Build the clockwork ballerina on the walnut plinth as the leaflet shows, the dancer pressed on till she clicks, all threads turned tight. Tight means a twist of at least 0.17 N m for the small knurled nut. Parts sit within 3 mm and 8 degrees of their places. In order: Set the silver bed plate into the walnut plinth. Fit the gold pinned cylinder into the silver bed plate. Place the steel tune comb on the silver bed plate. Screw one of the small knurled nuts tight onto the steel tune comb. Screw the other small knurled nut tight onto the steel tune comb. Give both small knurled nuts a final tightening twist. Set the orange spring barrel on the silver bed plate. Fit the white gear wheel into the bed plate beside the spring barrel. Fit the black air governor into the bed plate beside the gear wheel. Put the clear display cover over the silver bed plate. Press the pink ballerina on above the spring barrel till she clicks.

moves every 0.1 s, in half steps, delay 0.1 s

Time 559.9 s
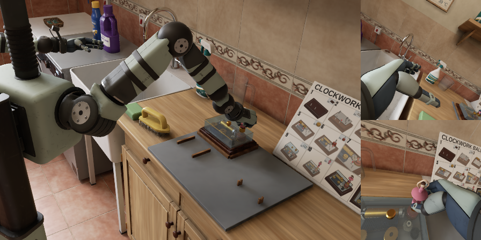C530 R562661522501584554600497503013t513525605i521550605m505551605r491536547e499568471 L415622606593515466466499406081t513510603i518411604m503411605r489410602e304601560

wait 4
R499506498
R499500498
hold
hold
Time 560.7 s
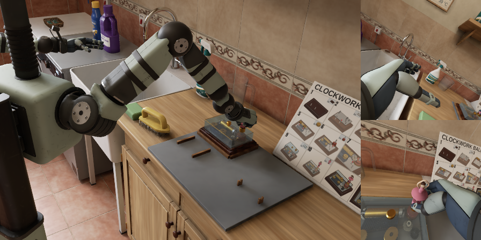C530 R562661522501585553600497503013t513525605i521550605m505551605r491536547e499568471 L415622606593516466466499406081t513510603i518411604m503411605r489410602e304601560

hold
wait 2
R498500496
R498496496
R499494498t504525490i497488495m500491496
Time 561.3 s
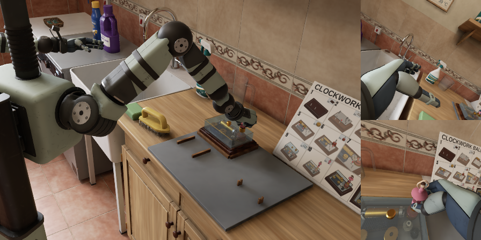C530 R562661522500585553600498503013t513525605i521550605m505551605r491536547e499568471 L415622606593516466466499406081t513510603i518411604m503411605r489410602e304601560

R499494498
R499494498
hold
hold
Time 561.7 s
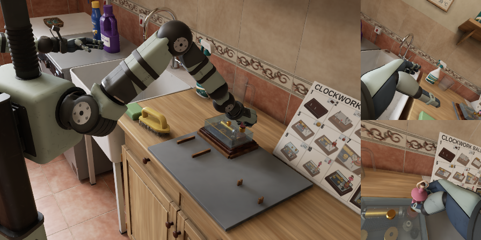C530 R562660522500585553600498503012t513525605i521549605m505551605r491536547e498567471 L415622606593516466466499406081t513510603i518411604m503411605r489410602e304601560

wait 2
R499496498
R499494498
R499494498
R499494498
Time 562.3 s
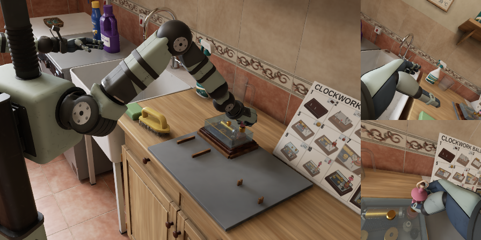C530 R562659522500585553600498503012t513525605i521549605m505551605r491536547e498567471 L415622606593516466466499406081t513510603i518411604m503411605r489410602e304601560

hold
hold
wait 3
R498504496
R498508496
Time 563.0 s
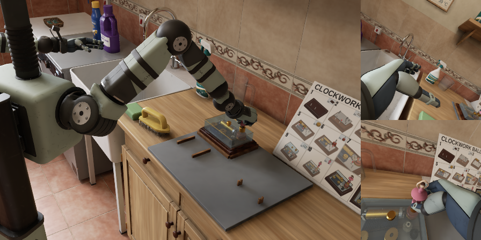C530 R562659522500585553600498503012t513525605i521549605m505551605r491536547e498566471 L415622606593516466466499406081t513510603i518411604m503411605r489410602e304601560

R499508498
R499506498
R499506498
R499508498
